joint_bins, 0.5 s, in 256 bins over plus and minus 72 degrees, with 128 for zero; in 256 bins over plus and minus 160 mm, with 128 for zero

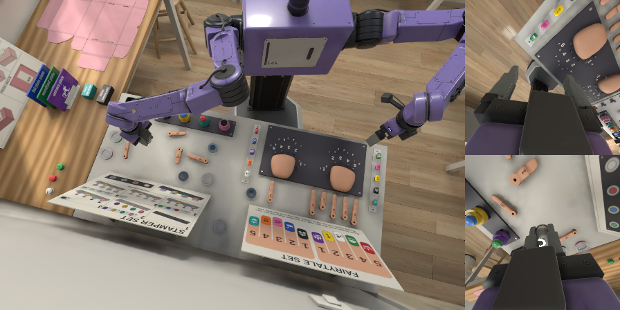R joints 114 -13 -74 107 -136 89 8, 378 -530 104, 0 0 -100, 85 -53 0, 22. L joints 155 72 37 124 74 108 -147, 400 308 165, 0 0 -100, 41 -91 0, 94. Torso joints 650. Base. Camera 708 -186 984, -29 -2 -96, 0 100 -3

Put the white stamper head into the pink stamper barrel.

127 128 128 127 128 128 129 1 127 127 128 127 129 127 128 255 128 44 130 124
